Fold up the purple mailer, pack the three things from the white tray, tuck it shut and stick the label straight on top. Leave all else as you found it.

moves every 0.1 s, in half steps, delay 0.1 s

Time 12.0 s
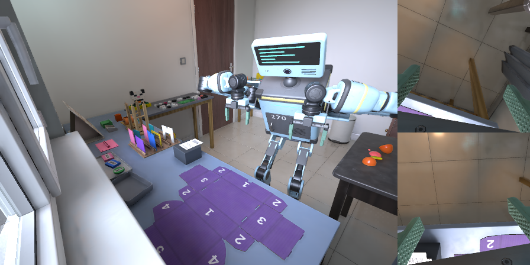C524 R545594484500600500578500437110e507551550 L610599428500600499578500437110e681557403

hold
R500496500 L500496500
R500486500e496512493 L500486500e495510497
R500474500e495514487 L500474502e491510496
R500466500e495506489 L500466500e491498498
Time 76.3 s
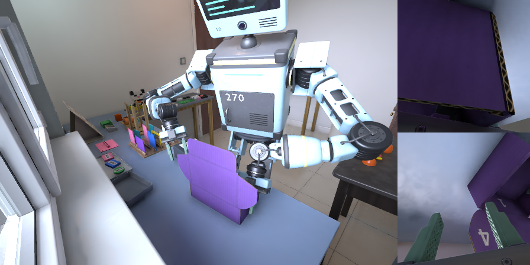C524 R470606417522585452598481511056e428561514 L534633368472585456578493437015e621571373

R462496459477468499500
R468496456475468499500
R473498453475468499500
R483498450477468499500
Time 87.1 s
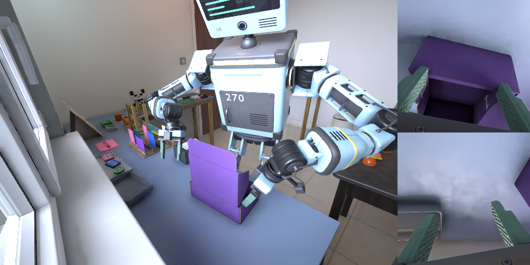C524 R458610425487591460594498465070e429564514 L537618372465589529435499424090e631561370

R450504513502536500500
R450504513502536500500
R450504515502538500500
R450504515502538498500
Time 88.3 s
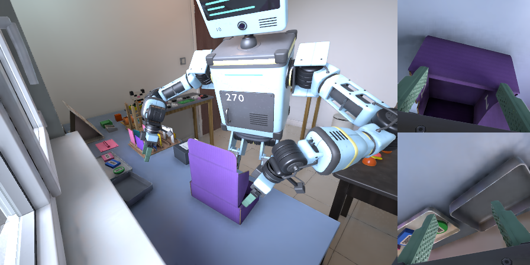C524 R425612437463592484536498407070e429562520 L537618372465589529435499424090e631561370

R450504515502538500500
R450504513502538500500
R448504513500538498500
R450504513500536498500
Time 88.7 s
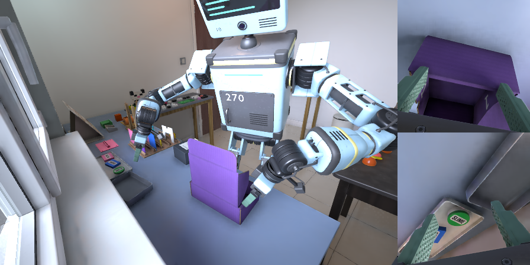C524 R415613440461592496508499400070e428562519 L537618372465589529435499424090e631561370

R450506513502536500500
R449510509502538500500
R450516507502538500500
R454524504502538500500
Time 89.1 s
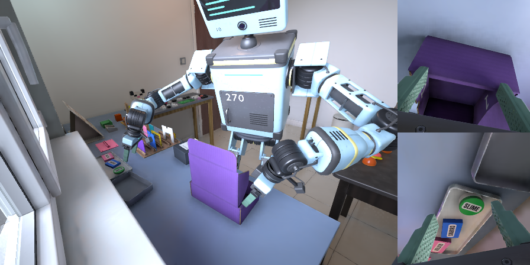C524 R404614444462592507480500402070e429563516 L537618372465589529435499424090e631561370

R457530501502538500500
R460536496500538500500
R466536493500534500500
R480526494500522500500
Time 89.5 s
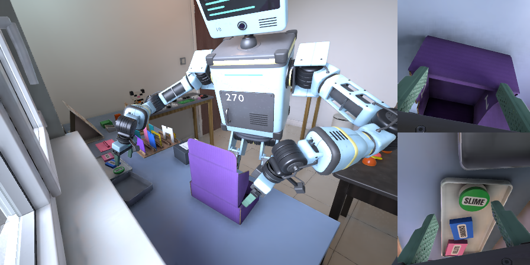C524 R395621444466592518454500411070e430566510 L537618372465589529435499424090e631561370

hold
hold
hold
R482530494
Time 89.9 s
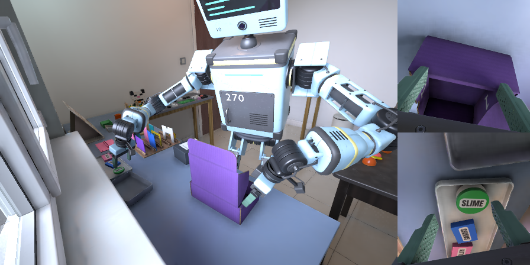C524 R394623444467592520448500415070e431568507 L537618372465589529435499424090e631561370

R465558489e507508476
R466564495
R476552501
R489534505
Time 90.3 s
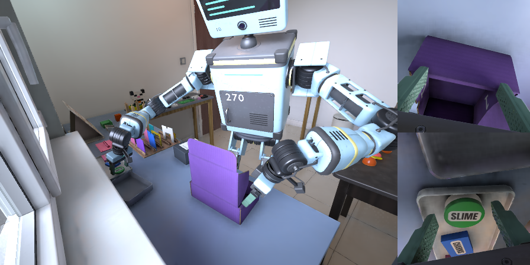C524 R388633444467592520448501414070e432569503 L537618372465589529435499424090e631561370

hold
hold
R500500498500500500496
hold
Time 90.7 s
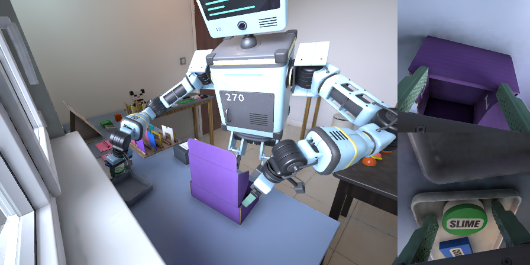C524 R387636444467592520448500414070e433571503 L537618372465589529435499424090e631561370

R499502496500500500496
R499502496502500500496
R500502498502500500496
R500502498500500500496
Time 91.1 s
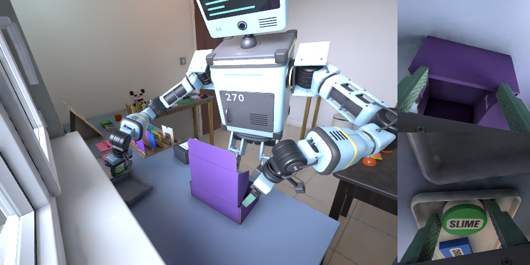C524 R387636444467592521448501414060e433571502 L537618372465589529435499424090e631561370

R500502498500500500496
R500502498500500500496
R500502498500500500496
R500502498500500500496
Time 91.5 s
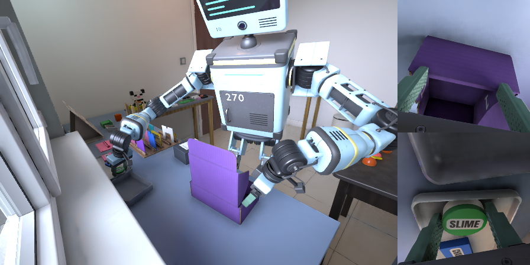C524 R388636444467592520448500414054e433571503 L537618372465589529435499424090e631561370

hold
R497502497500500500496
hold
hold
R500502498
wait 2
R513460505
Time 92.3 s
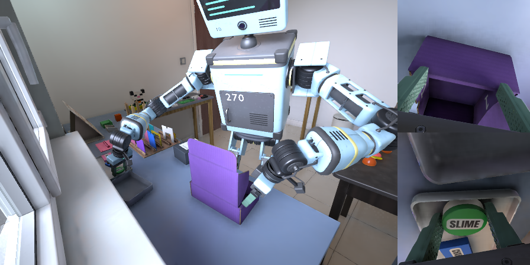C524 R387636444467592520448500414053e433571503 L537618372465589529435499424090e631561370

R528418514502498500500
R542402515502490500500
R555414510502480500500
R576444500502472500500e488478537
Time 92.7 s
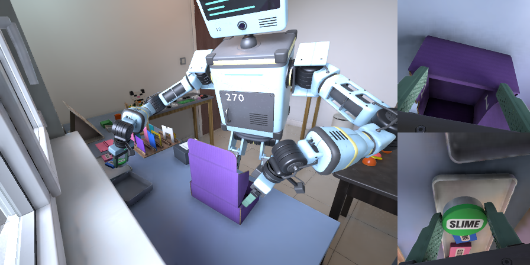C524 R393622446466592519451500413053e430567509 L537618372465589529435499424090e631561370

R594470490502466500500
R607488483502464500500
R606492481500466500500
R606496481500466498500
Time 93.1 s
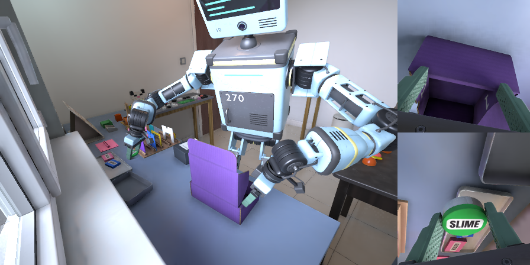C524 R412614445462592511473500404053e429565515 L537618372465589529435499424090e631561370

R608496479502464498500
R606496479502464500500e509516476
R606496479500466500500e510518469
R606496479500466500500e515524464
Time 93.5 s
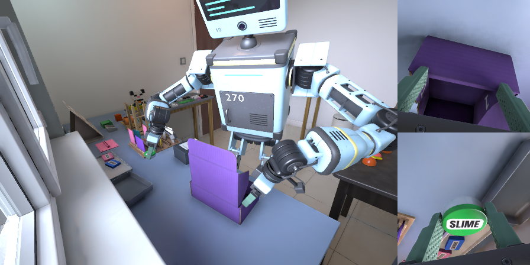C524 R435612441461592501499501400053e431568512 L537618372465589529435499424090e631561370

R604498479502466500500e517526455
R604494477500466500500e509506447
R606496479500464500500e502488434
R606496479502464500500e502478424
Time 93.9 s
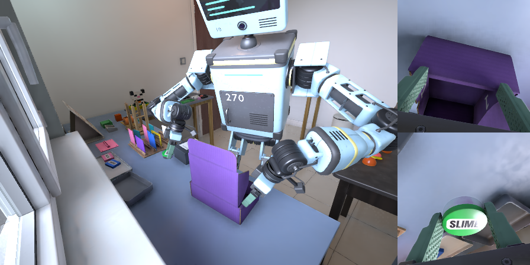C524 R457611437462592491524500403053e434572503 L537618372465589529435499424090e631561370

R604496479502466500500e506474415
R603496474502466500500e514468403
R599498464502466498500e520462395
R588498444502466498500e526454396
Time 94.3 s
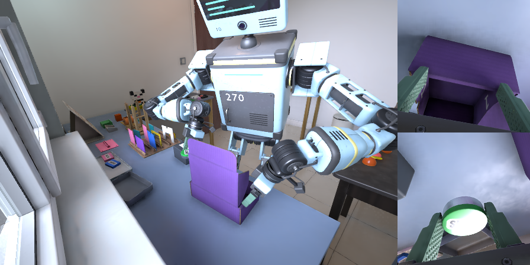C524 R480610432465592481548501412053e435567484 L537618372465589529435499424090e631561370

R576498426500464500500e537464406
R567496414500464500500e543478423
R564498410500468498500e547490433
R562498409500480498500e555494433
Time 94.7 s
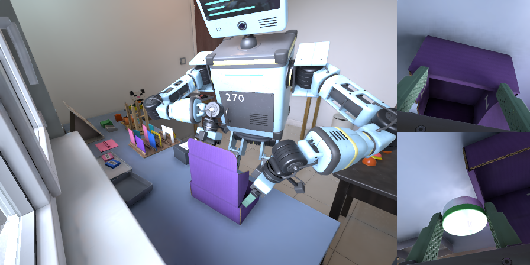C524 R497609418471592474569501428053e443560464 L537618372465589529435499424090e631561370

R560502409e564500435
R551510407e565500443
R535524408
R507554421
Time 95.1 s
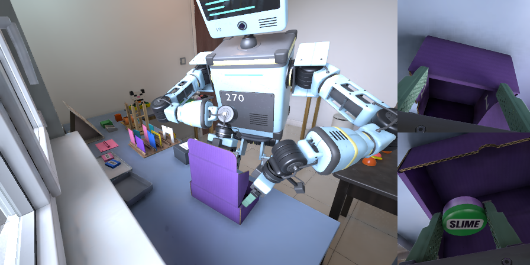C524 R510610399474592472575501434053e456559450 L537618372465589529435499424090e631561370

R484580438
R479598462
R488602482
R495578495
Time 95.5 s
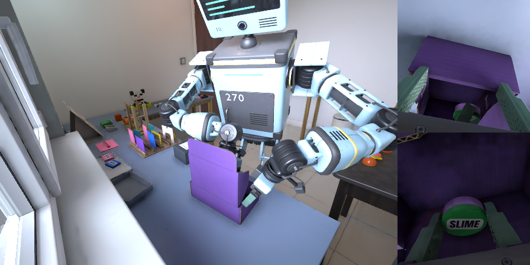C524 R509625386474592472575501434053e463564448 L537618372465589529435499424090e631561370

R496548499500500500510
R498520498500500500509
hold
hold
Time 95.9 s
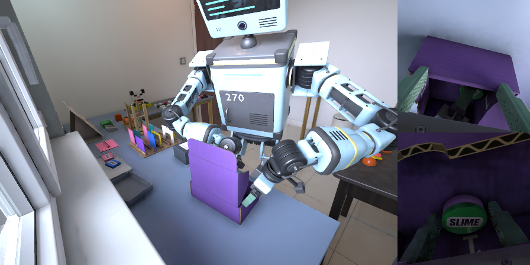C524 R509636385474592471576501435062e466570450 L537618372465589529435499424090e631561370

hold
hold
R508462510
R517420523
R520400528
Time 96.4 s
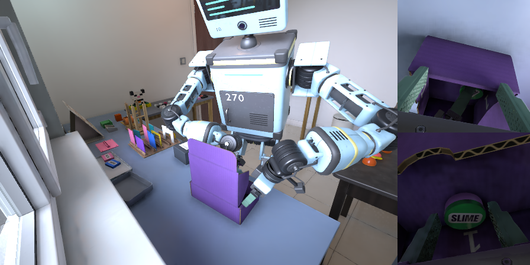C524 R510630387474592471576501435062e465569450 L537618372465589529435499424090e631561370

R515408533e481464490
R492424547
R467446563
R444472574
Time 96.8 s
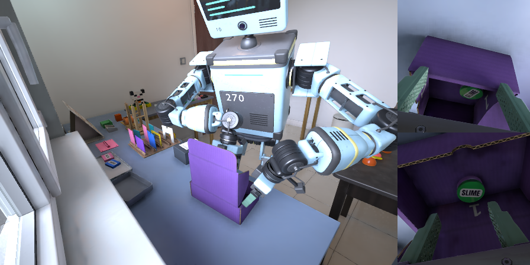C524 R511612396474592471576500435062e460562449 L538618372465589529435499424090e631561370

R431492576e428494565
R427502577502510500500e430496573
R427502577502520498500e439498575
R426504575501526496500e444500580
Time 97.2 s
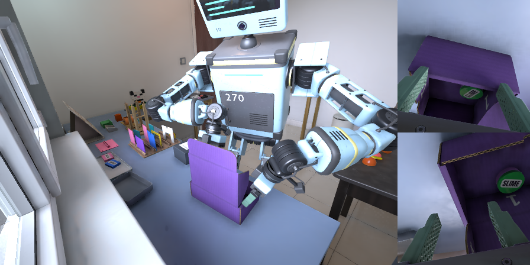C524 R497609413473592472572500431062e445561462 L537618372465589529435499424090e631561370

R424504572503528495500e447498585
R418504565503530495500e452490588
R412504556502530498500e454484592
R407504543502530498500e461480592
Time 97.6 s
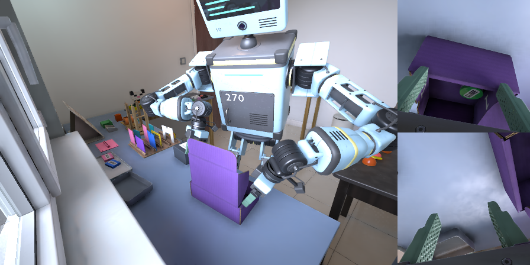C524 R480610428471593478556498417062e433560480 L537618372465589529435499424090e631561370

R403504535501530496500e467474591
R399506532501530496500e471470590
R399508534501530496500e479472584
R399504532501530496500e485470581
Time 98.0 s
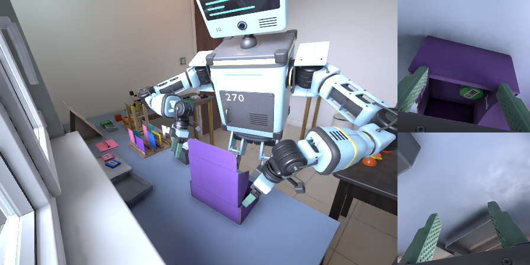C524 R460611437470594485537497407062e426555500 L537618372465589529435499424090e631561370

R401504532501530496500e489470574
R401504532501530496500e495470569
R399506534501530496500e497472562
R399504532501530496500
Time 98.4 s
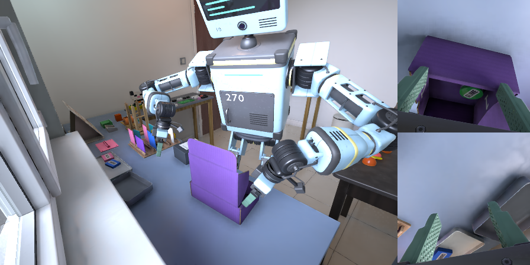C524 R438611445470595493515497401062e424548517 L538618372465589529435499424090e631561370

R401506532501528496500
R399504532501530496500
R401506534501530496500
R401504532502530498500
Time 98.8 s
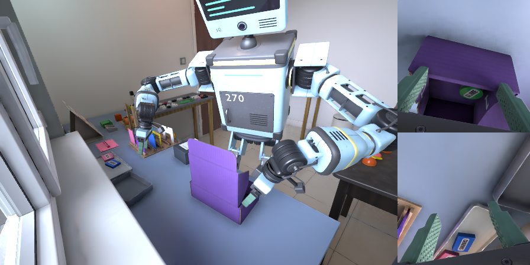C524 R417612453473596500493498400062e424544527 L537618372465589529435499424090e631561370

R401504532502528498500
R401506532501528496500
R401508532501530496500
R400510530499530496500e497496488
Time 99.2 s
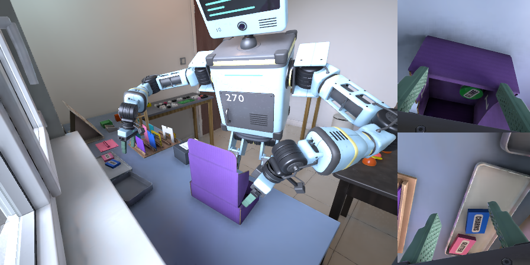C524 R396613461476597506471499404062e424542530 L537618372465589529435499424090e631561370

R403520525500530498500
R412542511502530498500
R432564496501528496500
R461548490502516498500
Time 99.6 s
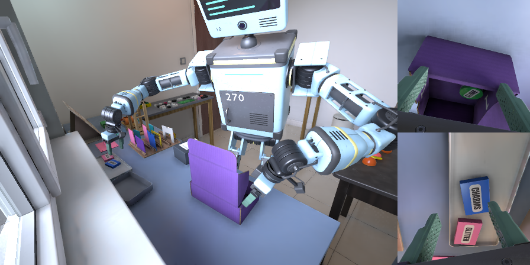C524 R376619466481598511451500413062e424544525 L537618372465589529435499424090e631561370

hold
R499502496500500502500
hold
R497508497
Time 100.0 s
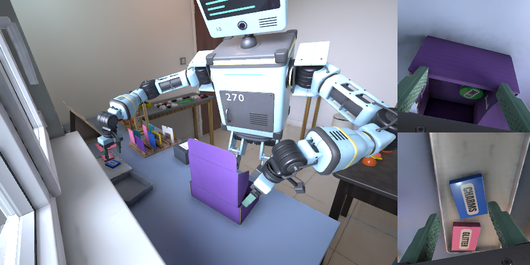C524 R373623465482598512447501416062e424547519 L537618372465589529435499424090e631561370

R487530488
R480554484500502500500
R481562490
R487556499
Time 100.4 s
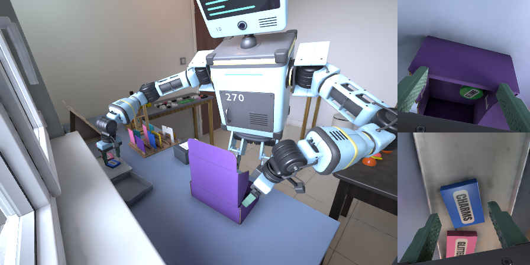C524 R371631464482598512446501416062e424550515 L537618372465589529435499424090e631561370

R492534500
hold
hold
R500500498500500500496
hold
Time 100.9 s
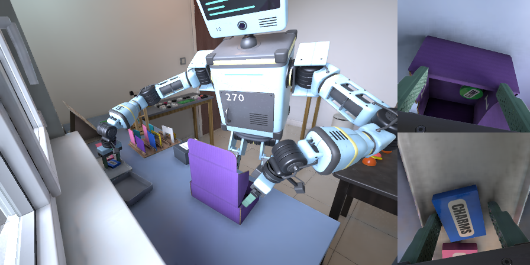C524 R369636464482598512446500416062e425554511 L537618372465589529435499424090e631561370

R500502498
R500502498500500500496
hold
R500502498500500500496
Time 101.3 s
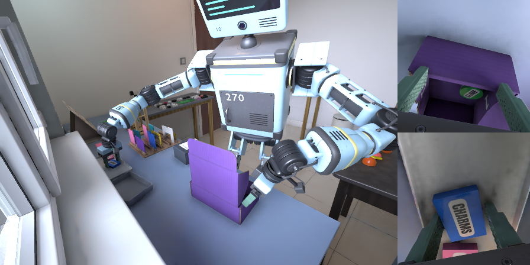C524 R369636464482598512446500416054e425554512 L537618372465589529435499424090e631561370

hold
R499502496502500500496
hold
R500502498500500500496
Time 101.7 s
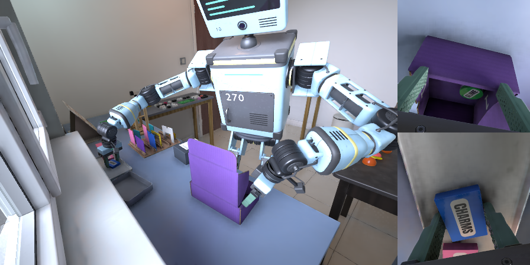C524 R369636464482598512446500416050e425554512 L537618372465589529435499424090e631561370

hold
hold
hold
R511460506
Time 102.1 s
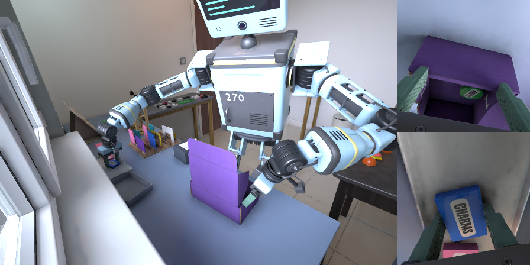C524 R370637464482598512446500416049e425554512 L537618372465589529435499424090e631561370

R527418512502498500500e488450558
R540402514500494500500
R555416508502488498500
R574442492502480500500
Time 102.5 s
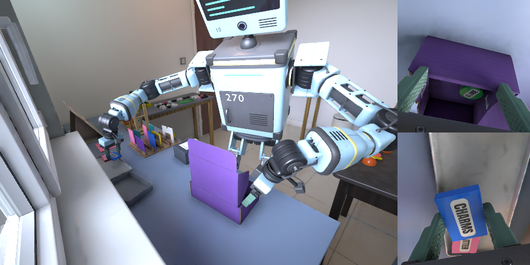C524 R375623466481597512448500415049e424546522 L537618372465589529435499424090e631561370

R593470476502474500500
R601488468502470500500
R601492468500470498500
R603496465500470498500
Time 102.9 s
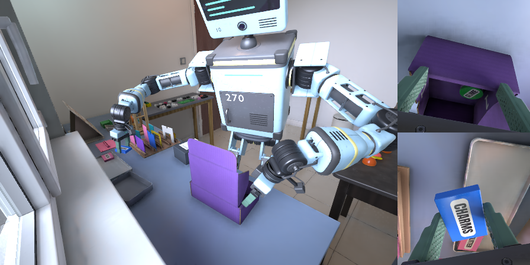C524 R393614463479597509463500407049e424542529 L537618372465589529435499424090e631561370

R603498465502468500500
R601498466502470500500e498506480
R601496464500470500500e497504476
R599496464500470500500
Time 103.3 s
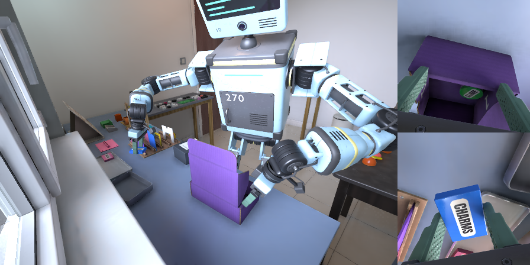C524 R415613456478597504485501401049e424543528 L537618372465589529435499424090e631561370

R601498466502470498500
R601498466502470500500
R601496466500470500500
R601496466500470500500
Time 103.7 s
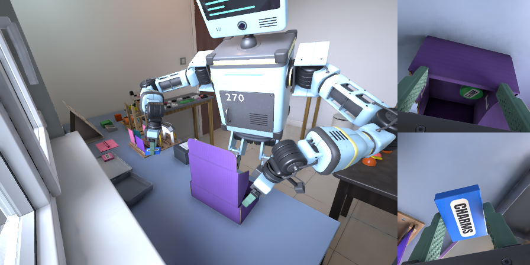C524 R436612448478597499508501400049e424547520 L537618372465589529435499424090e631561370

R601496466502470500500e504522432
R599498464502470500500e506522425
R599496464500470500500e514526421
R601498466500470500500e519530416
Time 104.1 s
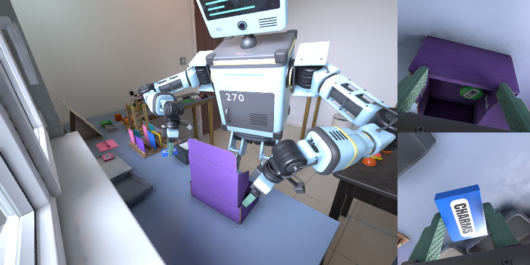C524 R458611441478597494529501404049e425552506 L537618372465589529435499424090e631561370

R601496464500470500500e526526411
R600496462502470498500e533524407
R595496457502470498500e539520408
R589498446500470500500e547518406
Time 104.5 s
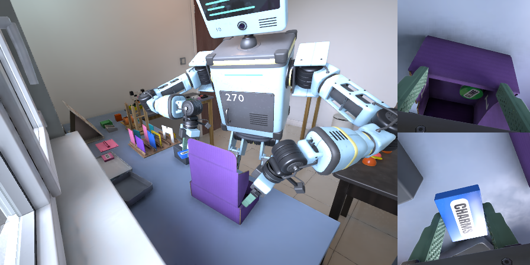C524 R480610434480597489550500413049e430558487 L537618372465589529435499424090e631561370

R584498435500470500500e551512407
R578498426500470500500e555504412
R575500422500472500500e558500420
R575500420500478498500e563500423
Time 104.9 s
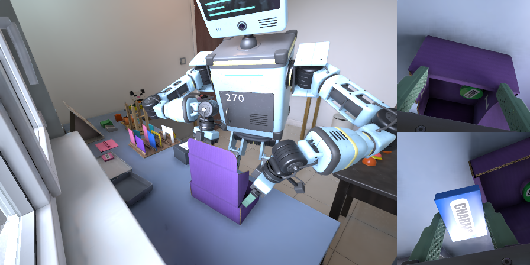C524 R498609421483598486568501427049e441560467 L537618372465589529435499424090e631561370

R573500421500488498500e568500426
R571500421e573498431
R573500421498498500500
R571510423
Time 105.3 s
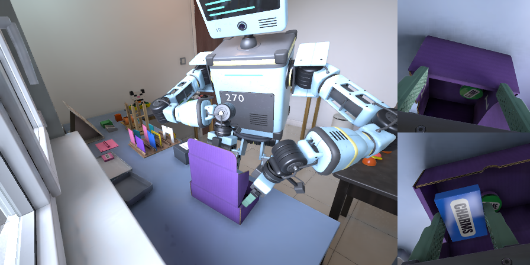C524 R514609404485598484575501434049e455560451 L537618372465589529435499424090e631561370

R566526428
R544558447
R520590471500500498500e536532498
R503606487e521540510
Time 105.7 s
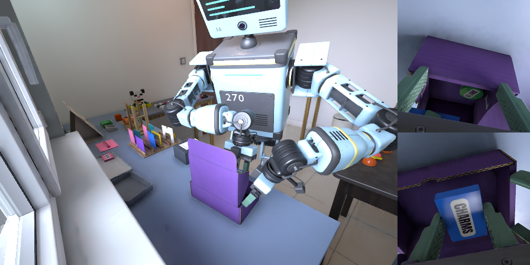C524 R527615390485597484576501435049e472562442 L538618372465589529435499424090e631561370

R496604493e518542515
R498580498e513534514
R500544498500500500510
R500520498500500500509
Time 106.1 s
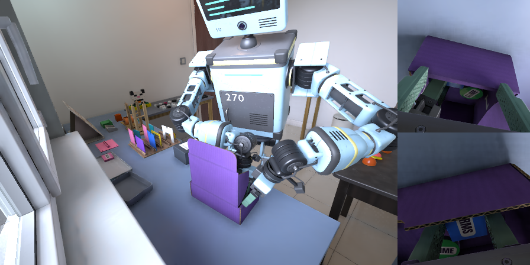C524 R528635389485598484576501435049e476569444 L537618372465589529435499424090e631561370

hold
hold
hold
hold
R500456500
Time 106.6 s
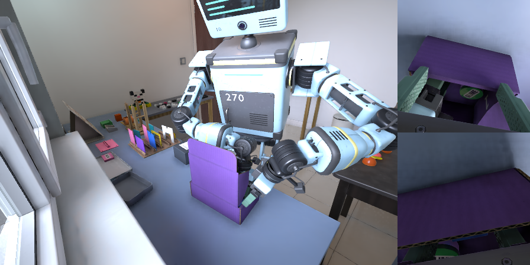C524 R528637389485597483576501435058e476570445 L537618372465589529435499424090e631561370

R503412503
R502392508e478454484
R493398514e473454488
R468422532e452466506
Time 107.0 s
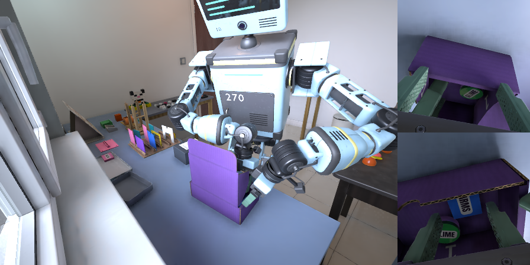C524 R528622390485597483576500435058e473565443 L537618372465589529435499424090e631561370

R441450550
R421476562
R416494565
R413504568502504502500e419498569
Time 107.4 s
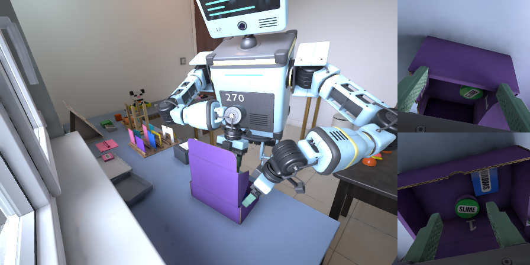C524 R518609400485597483576500435058e460560448 L537618372465589529435499424090e631561370

R414504568502508502504e424496572
R414502566500518502500e430496575
R414504566500528502500e439500579
R414502564502534502500e444496582
